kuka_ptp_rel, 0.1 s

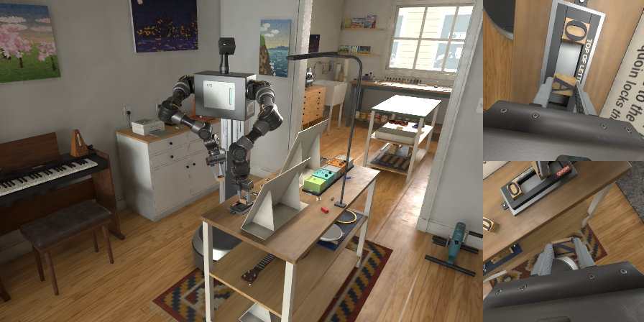R joints 78 -9 -120 101 -43 -39 -47, 387 127 100, 27 40 -88, 83 -57 0, 41. L joints 81 29 -125 77 -60 8 125, 496 326 52, -20 5 -98, 26 97 0, 41. Torso joints 881. Base. Camera 1928 890 893, -86 -35 -38, -38 92 1

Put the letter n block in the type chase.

R: GRIP(30.9)
L: PTP_REL {A1 -0.24, A2 -0.09, A3 -0.01, A4 -0.30, A5 0.13, A6 -0.02, A7 -0.14}
L: GRIP(30.7)
